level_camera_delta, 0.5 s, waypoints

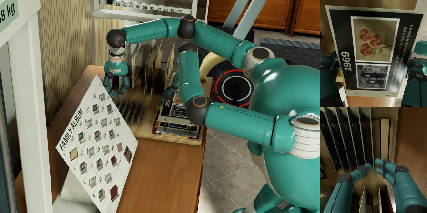R -120 1034 1741, 1 100 -1, -98 1 17, 6, tips 0 -12 145, 12 11 147, -12 11 147. L 134 1033 1660, -1 100 2, 98 2 -17, 126, tips 0 83 140, 12 -82 141, -12 -82 141. Base. Camera 1104, 3 53 85, 100 -5 0

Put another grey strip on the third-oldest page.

R500525500501499500501t500500500i500500500m500500500 L500510499496500499500t500488505i500509504m500509504
